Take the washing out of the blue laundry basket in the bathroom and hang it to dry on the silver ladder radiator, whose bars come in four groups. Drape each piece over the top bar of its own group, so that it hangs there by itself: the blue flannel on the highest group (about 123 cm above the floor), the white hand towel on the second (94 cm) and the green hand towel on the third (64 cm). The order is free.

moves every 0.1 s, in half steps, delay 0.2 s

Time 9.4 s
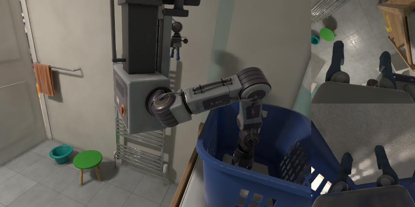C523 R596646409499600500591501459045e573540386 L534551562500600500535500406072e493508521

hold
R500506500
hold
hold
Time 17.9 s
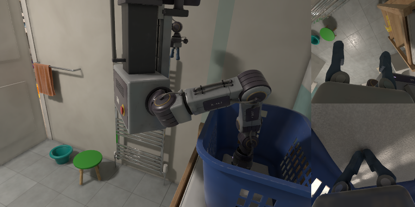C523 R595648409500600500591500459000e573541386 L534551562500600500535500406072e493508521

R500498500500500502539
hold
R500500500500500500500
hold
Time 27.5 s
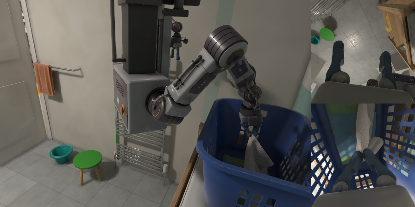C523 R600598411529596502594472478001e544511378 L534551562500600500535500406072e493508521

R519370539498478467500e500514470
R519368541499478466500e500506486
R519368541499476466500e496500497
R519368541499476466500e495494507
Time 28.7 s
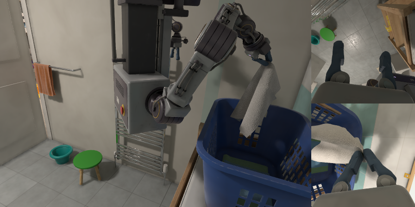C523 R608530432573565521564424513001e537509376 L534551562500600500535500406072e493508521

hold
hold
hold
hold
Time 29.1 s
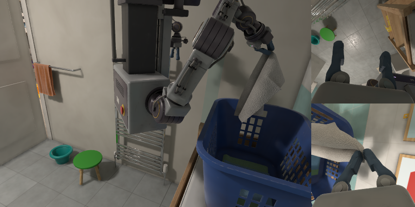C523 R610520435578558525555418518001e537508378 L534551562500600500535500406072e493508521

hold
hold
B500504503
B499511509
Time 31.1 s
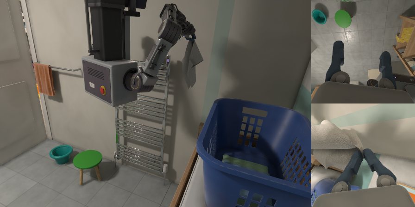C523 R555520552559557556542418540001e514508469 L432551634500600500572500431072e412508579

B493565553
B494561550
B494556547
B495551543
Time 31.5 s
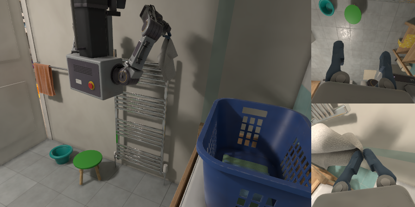C523 R521520588549557566534418546001e495508499 L386551648500600500583500444072e376508591

B496546538
B497539532
B497532527
B498525521
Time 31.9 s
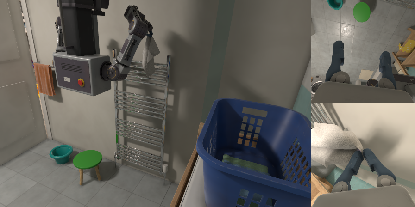C523 R492520612540557571528418550001e477508520 L350551654500600500589500455072e347508596

B499518515
B499511508
hold
hold
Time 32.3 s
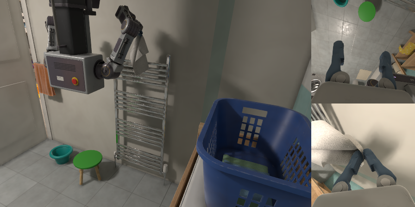C523 R475520622535557574525418552001e467508530 L331551655500600500592500461072e332508597

hold
hold
hold
hold
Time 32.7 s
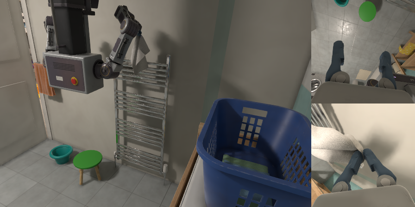C523 R474520623535557574524418552001e466508530 L330551654500600500592500462072e331508597

R500512498
R498528498
R497556496502500500500e541522495
R497582494502500498500e555532497
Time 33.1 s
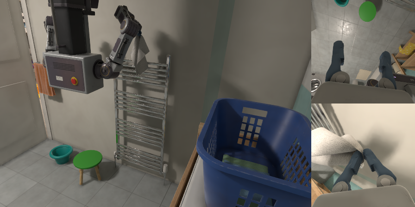C523 R474520623535557574524418552001e466508530 L330551655500600500592500462072e331508597

R497606492502498498500
R497618492502498498500
R495626489504498499500e554542503
R495628489e552546515
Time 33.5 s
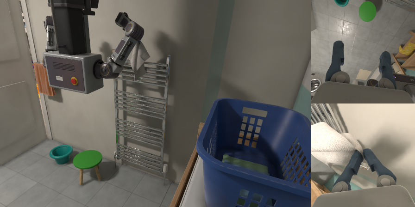C523 R474533622535556575524417551001e474513529 L330551655500600500592500462072e331507597

R495628489504500499500
R495628489
R495628489502498498500
R495628489502498498500
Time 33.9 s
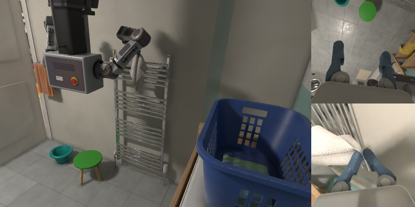C523 R473555620536554577522416549001e483520531 L330551655500600500592500462072e331507597

R497628490504498499500
R497628492504498499500
R498628498508500497500
R501626504511500495500
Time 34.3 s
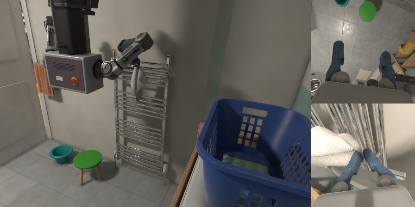C523 R473575619536552578521414547001e487525538 L330551654500600500592500462072e331507597

R502616512513498496500
R506606515513498494500e522576545
R508598517515500494500e493538554
R509590519515502492500e437498590
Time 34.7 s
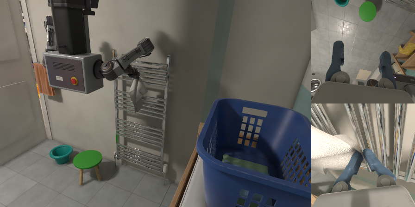C523 R472600619536546581519411542001e489535551 L330551655500600500592500462072e331507597

R515576520517502492500e400488616
R514558518513500492500
R510538513511498495500
R503520506
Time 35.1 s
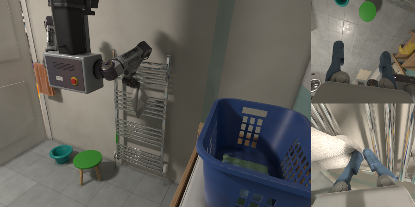C523 R474618622538538584516407534001e482539566 L330551655500600500592500462072e331507597

R499508504
R500502502
hold
hold
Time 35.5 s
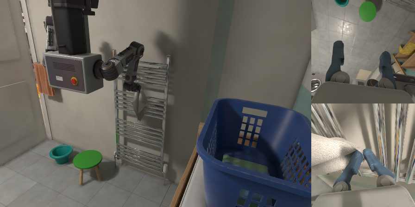C523 R475623624538533586514405530001e472541575 L330551655500600500592500462072e331508597

hold
R507504511504500497500
R513508526513500494500
R522516549524500489500
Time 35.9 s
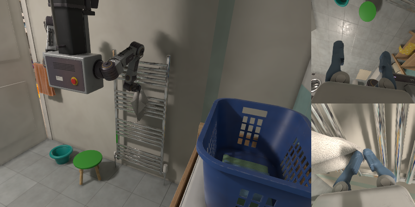C523 R475623624538533586514406530001e472541575 L330551655500600500592500462072e331508597

R529520568532500484500
R534522579539500481500
R536520579543500482500
R532510575543500482500
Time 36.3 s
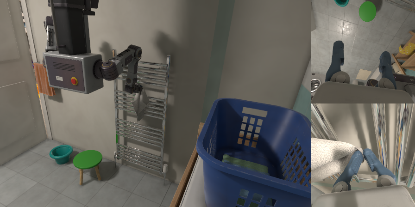C523 R478625631540520589508402518001e467548581 L330551655500600500592500462072e331508597

R529498568543500482500
R528488562543500482500
R528480558543500482500
R527478556543500482500
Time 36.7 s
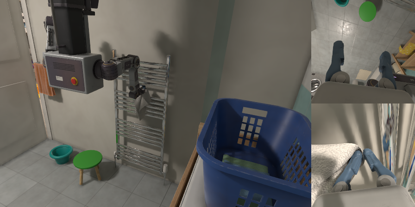C523 R484627644541496591498400496001e464564586 L330551655500600500592500462072e331508597

R523478552539502481500
R516492534528502488500
R508506515515500492500
hold
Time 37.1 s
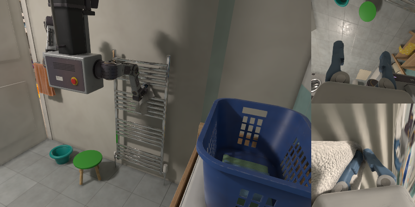C523 R489624656538465585486406468002e462579585 L330551655500600500592500462072e331508597

hold
R502502500
hold
hold
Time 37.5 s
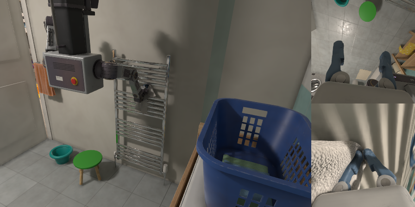C523 R490624658537458583483409462002e461586584 L330551654500600500592500462072e331508597

hold
R500502500
R500504500500500500524
hold
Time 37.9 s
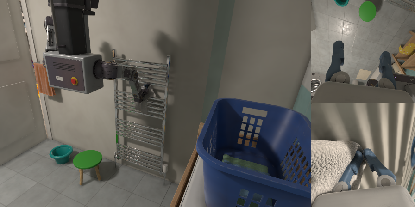C523 R490625658537458583483409462002e461586584 L330551655500600500592500462072e331508597

hold
R500502500
hold
hold
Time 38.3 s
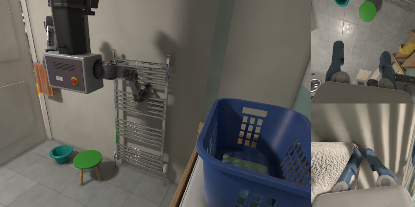C523 R490625658537458583483409462005e461587584 L330551655500600500592500462072e331508597

hold
hold
hold
R498508498496500501500
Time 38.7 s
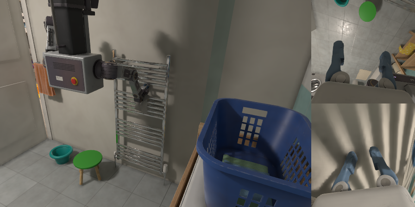C523 R490625658537459583483409462026e461587584 L330551655500600500592500462072e331508597

R499516496489500505500
R499520494485500508500
R497522494485500508528
R497516494
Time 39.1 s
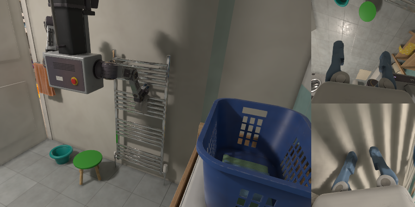C523 R490626658537462584484408465026e461585584 L330551655500600500592500462072e331508597

R499510496496500501500
hold
hold
hold
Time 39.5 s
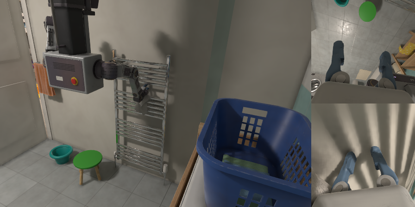C523 R490628657539470587488405472033e462582585 L330551655500600500592500462072e331508597

hold
hold
hold
hold
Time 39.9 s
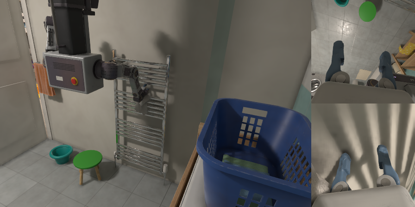C523 R490629657539470587488405473054e462582585 L330551655500600500592500462072e331508597

hold
R499494496496500501469
R495486489489500505500
R487488474479500509500
R480494457470500514500
R474504440463500517500
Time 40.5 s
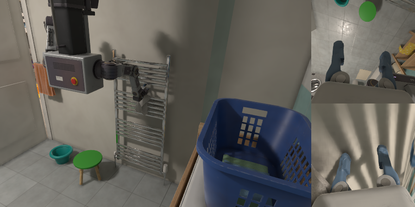C523 R489628656539473588489404476054e463579585 L330551655500600500592500462072e331508597

R469506431461500519500
R467500427459500519500
R467490427457502518500
R468476425457500518500
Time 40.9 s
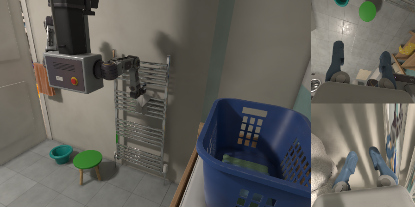C523 R485628645541499591500400499023e464564586 L330551655500600500592500462072e331508597

R468468425457500518538e540398445
R469460427459502521500e568410416
R471456433461504523500
R477448442464506525500
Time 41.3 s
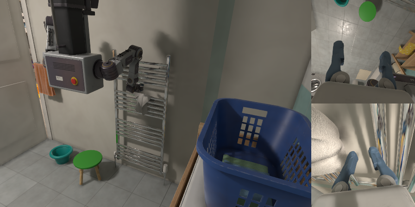C523 R479624632540527588511404524023e469546580 L330551655500600500592500462072e331508597

R488442452466508528500e575476391
R503436460468514528500e531460419
R512434467470520528500e505446434
R520434472472524529500
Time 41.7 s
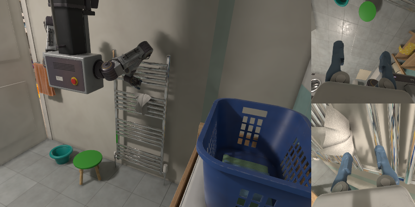C523 R475615622537551578527414544049e486539560 L330551654500600500592500462072e331508597

R523434479474526529500
R525434481476526529500
R524434483476526531500
R524434483476526531500
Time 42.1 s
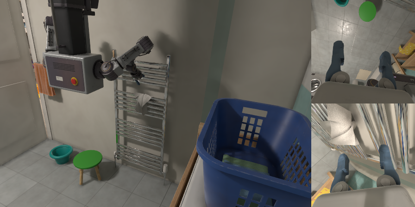C523 R479604617536569563547429552061e487530548 L330551654500600500592500462072e331508597

R522434485476528531500
R522432485476526531500
R522432485476526531500
R522432485476526531500
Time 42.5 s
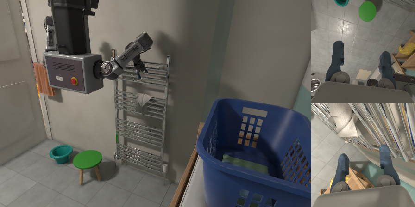C523 R482594615531582549565444553061e486525540 L330551654500600500592500462072e331508597

R520432485476526531500
R520432485476526531500
R518434484476526529500
R516444488480522526500e458470529
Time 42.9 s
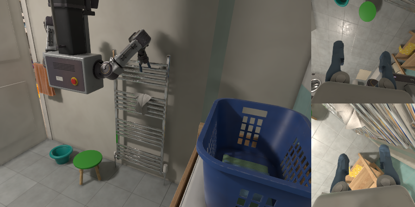C523 R486582612520593532581466548061e482521539 L330551655500600500592500462072e331508597

R511456491485518520500e458472525
R507472495
hold
hold
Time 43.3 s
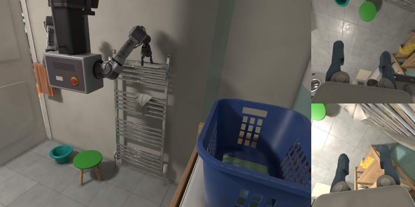C523 R489572610508598518591485539061e476516543 L330551655500600500592500462072e331508597

hold
B500499500
B500496497
R502500500 B500489491
B501481485
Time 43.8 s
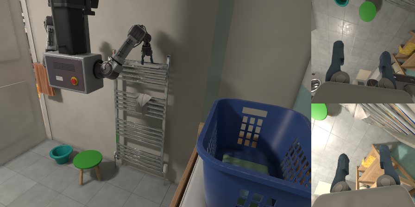C523 R489570609507598516592488538061e474515544 L330551655500600500592500462072e331508597

B501474479
B501467473
B501460468
B501453463
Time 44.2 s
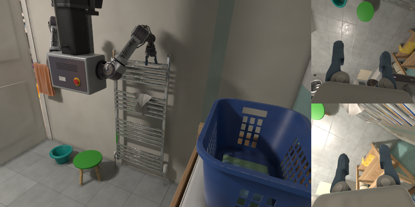C523 R499570602507598516593487534061e481515538 L342551654500600500591500458072e340508596

B501447458
B501442454
B501438450
B500434447
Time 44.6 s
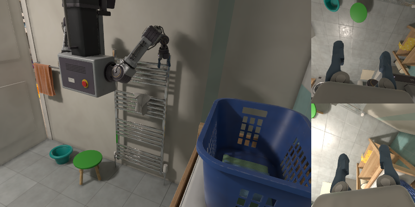C523 R523570582509598515596487523061e499515519 L373551650500600500586500448072e365508593

B500432445
B500430444
B500428442
B500427442
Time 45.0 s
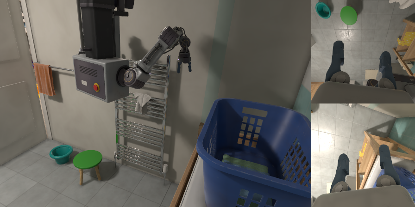C523 R554570548511598514599487508061e520515490 L416551639500600500577500436072e399508584

B500428442
B500430443
B500432445
B500434448
